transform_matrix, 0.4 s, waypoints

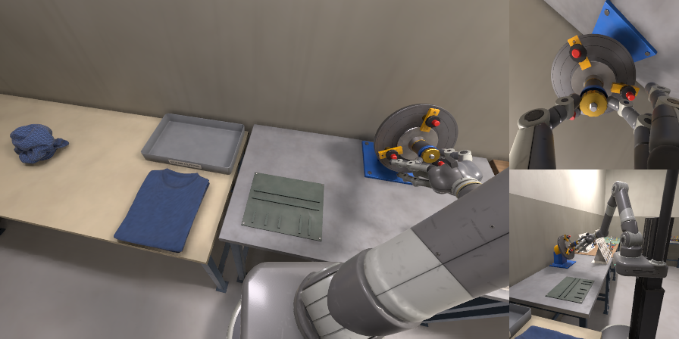R 483 -415 1113, 89 -19 -42, -7 85 -52, 45, tips 0 -36 176, 30 97 176, 0 32 178, -30 106 172. Base. Head 0 54. Camera 13 156 1694, 59 0 -81, 0 -100 0
matrix: -0.457 -0.072 0.886 0.483 -0.493 0.850 -0.185 -0.415 -0.740 -0.522 -0.424 1.113; gripper: 0.045; thumb: 0.000 -0.036 0.176; index: 0.030 0.097 0.176; middle: 0.000 0.032 0.178; ring: -0.030 0.106 0.172
base: 0.000 0.000 0.000
head: -0.001 0.940

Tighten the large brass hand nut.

matrix: -0.454 -0.074 0.888 0.485 -0.498 0.847 -0.184 -0.414 -0.739 -0.526 -0.422 1.114; gripper: 0.053; thumb: 0.000 -0.039 0.176; index: 0.030 0.098 0.175; middle: 0.000 0.036 0.178; ring: -0.030 0.104 0.173
